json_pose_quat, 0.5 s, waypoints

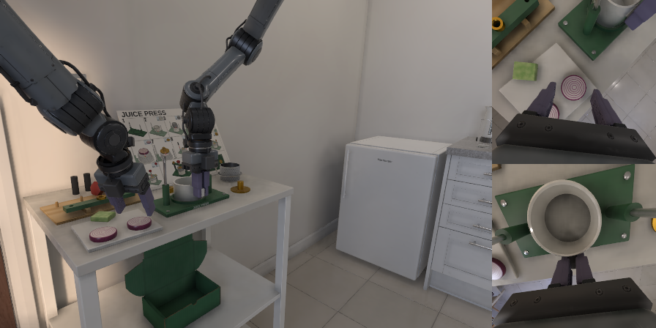R 189 -3 49, 1 0 -100, 0 -100 0, 14. L 173 204 62, 24 -35 -90, -82 -57 0, 67. Base. Camera -475 495 334, 68 -70 -24, -72 -70 1
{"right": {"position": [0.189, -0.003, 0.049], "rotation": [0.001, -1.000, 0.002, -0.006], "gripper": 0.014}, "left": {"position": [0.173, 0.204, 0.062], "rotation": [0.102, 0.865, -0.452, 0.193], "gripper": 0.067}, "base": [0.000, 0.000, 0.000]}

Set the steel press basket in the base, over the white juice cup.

{"right": {"position": [0.190, -0.002, 0.048], "rotation": [-0.001, -1.000, 0.005, -0.006], "gripper": 0.035}, "base": [0.000, 0.000, 0.001]}
